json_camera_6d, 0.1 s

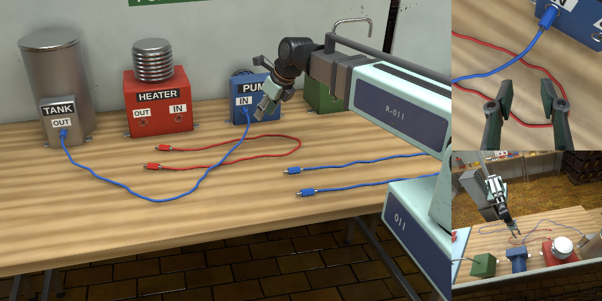R 112 -111 1265, -28 60 74, 71 -39 58, 36. Base. Camera 684, -2 -85 -53
{"arm": {"position": [0.112, -0.111, 1.265], "rotation": [-0.641, -0.697, 0.322, 0.714, -0.386, 0.585], "gripper": 0.036}, "base": [0.000, 0.000, 0.000]}

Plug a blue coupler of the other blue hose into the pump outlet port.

{"arm": {"position": [0.128, -0.097, 1.244], "rotation": [-0.765, -0.614, 0.195, 0.545, -0.455, 0.704], "gripper": 0.036}, "base": [0.000, 0.000, 0.000]}
